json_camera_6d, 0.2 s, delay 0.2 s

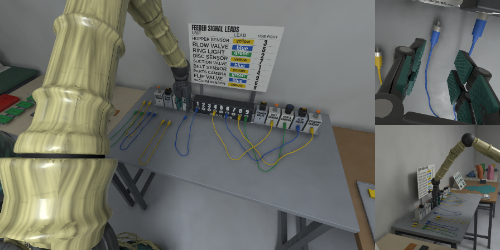R -18 -99 980, 6 71 70, 89 28 -36, 42. Base. Camera 722, -7 -71 -70
{"arm": {"position": [-0.018, -0.099, 0.980], "rotation": [0.447, -0.650, 0.614, 0.892, 0.277, -0.357], "gripper": 0.042}, "base": [0.000, 0.000, 0.000]}

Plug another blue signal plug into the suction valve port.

{"arm": {"position": [-0.019, -0.092, 0.989], "rotation": [0.448, -0.649, 0.615, 0.892, 0.278, -0.356], "gripper": 0.027}, "base": [0.000, 0.000, 0.000]}
